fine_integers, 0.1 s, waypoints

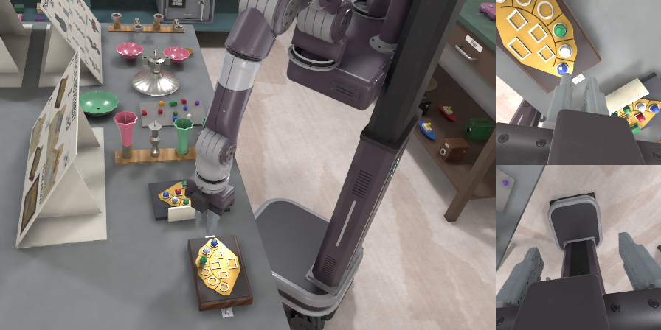R 342 -68 334, 0 0 -100, 0 -100 0, 94. L 69 592 96, 0 1 -100, 100 -1 0, 18. Base. Camera -296 1208 906, 32 -68 -66, -84 -52 13
34164,-6839,33411,31389,1,-10,9400,6853,59235,9560,-22316,-22048,-161,1800,0,0,0

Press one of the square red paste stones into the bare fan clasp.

34236,-6827,33391,31409,1,-16,9400,10344,55518,11560,-22255,-22187,-101,1800,-2,-2,3
